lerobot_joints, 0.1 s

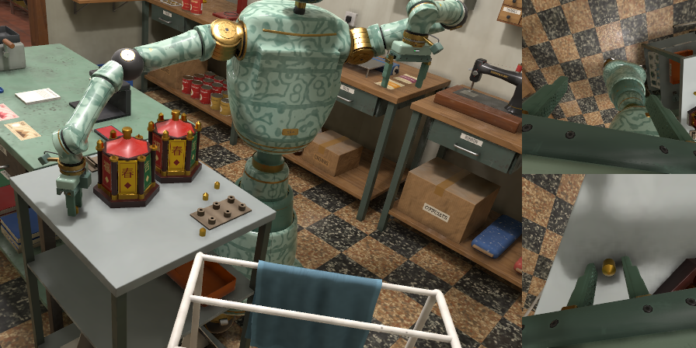R joints 56 77 -86 49 127 -69 -83, 328 -698 17, 0 0 -100, -94 35 0, 35. L joints 147 54 -114 120 162 -114 99, 353 239 409, 0 0 -100, 0 -100 0, 110. Torso joints 370. Base. Camera 1551 -660 852, -80 33 -50, 31 94 13
{"right_j1.pos": 56.4, "right_j2.pos": 76.8, "right_j3.pos": -86.4, "right_j4.pos": 49.2, "right_j5.pos": 126.7, "right_j6.pos": -69.0, "right_j7.pos": -83.3, "right_grip.pos": 32, "left_j1.pos": 147.2, "left_j2.pos": 53.6, "left_j3.pos": -113.5, "left_j4.pos": 119.9, "left_j5.pos": 162.0, "left_j6.pos": -114.2, "left_j7.pos": 98.7, "left_grip.pos": 100, "t1.pos": 369.6, "forward.pos": 0.0, "left.pos": 0.0, "turn_left.pos": 0.0}

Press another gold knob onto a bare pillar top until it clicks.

{"right_j1.pos": 56.4, "right_j2.pos": 76.6, "right_j3.pos": -86.4, "right_j4.pos": 48.9, "right_j5.pos": 126.8, "right_j6.pos": -69.0, "right_j7.pos": -83.4, "right_grip.pos": 0, "left_j1.pos": 147.2, "left_j2.pos": 53.6, "left_j3.pos": -113.5, "left_j4.pos": 119.9, "left_j5.pos": 162.0, "left_j6.pos": -114.2, "left_j7.pos": 98.7, "left_grip.pos": 100, "t1.pos": 369.6, "forward.pos": -0.1, "left.pos": -0.1, "turn_left.pos": 0.0}
